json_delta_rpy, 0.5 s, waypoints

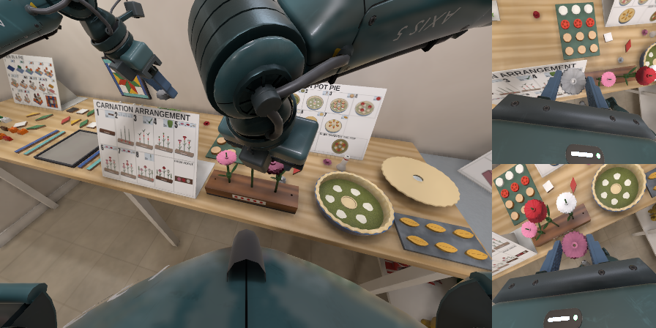R 326 -49 325, 44 -24 -86, -48 -88 0, 46. L 556 215 354, 41 -28 -87, -57 -82 0, 46. Base. Head 0 46. Camera 110 0 534, 70 0 -72, 0 -100 0

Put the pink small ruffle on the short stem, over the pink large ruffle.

{"right": {"position": {"x": 60.5, "y": 88.6, "z": -54.0}, "rotation": {"roll": 0.3, "pitch": 0.0, "yaw": 0.3}, "grip": 0.35}, "left": {"position": {"x": 0.8, "y": 0.5, "z": -0.9}, "grip": 0.36}, "base": {"forward": -0.1, "left": -0.1, "turn_left": 0.0}}
